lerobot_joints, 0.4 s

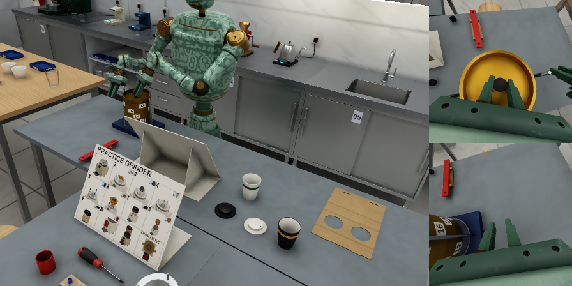R joints -4 33 6 125 55 -93 -138, 430 -358 146, 59 0 -81, 0 -100 0, 22. L joints 49 -11 -66 94 53 -118 -92, 432 -150 213, 50 -23 -84, -42 -91 -1, 27. Torso joints 387. Base. Camera 1621 1079 939, -73 -44 -52, -54 84 5
{"right_j1.pos": -4.3, "right_j2.pos": 32.7, "right_j3.pos": 5.6, "right_j4.pos": 124.7, "right_j5.pos": 55.2, "right_j6.pos": -93.0, "right_j7.pos": -138.0, "right_grip.pos": 20, "left_j1.pos": 48.5, "left_j2.pos": -10.6, "left_j3.pos": -65.6, "left_j4.pos": 93.5, "left_j5.pos": 52.6, "left_j6.pos": -118.2, "left_j7.pos": -92.2, "left_grip.pos": 24, "t1.pos": 387.4, "forward.pos": 0.0, "left.pos": 0.0, "turn_left.pos": 0.0}

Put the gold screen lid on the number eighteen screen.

{"right_j1.pos": -4.3, "right_j2.pos": 32.7, "right_j3.pos": 5.6, "right_j4.pos": 124.6, "right_j5.pos": 55.2, "right_j6.pos": -93.0, "right_j7.pos": -138.1, "right_grip.pos": 20, "left_j1.pos": 48.1, "left_j2.pos": -9.0, "left_j3.pos": -67.4, "left_j4.pos": 95.0, "left_j5.pos": 49.2, "left_j6.pos": -114.7, "left_j7.pos": -92.4, "left_grip.pos": 15, "t1.pos": 387.5, "forward.pos": 0.0, "left.pos": -0.1, "turn_left.pos": 0.0}
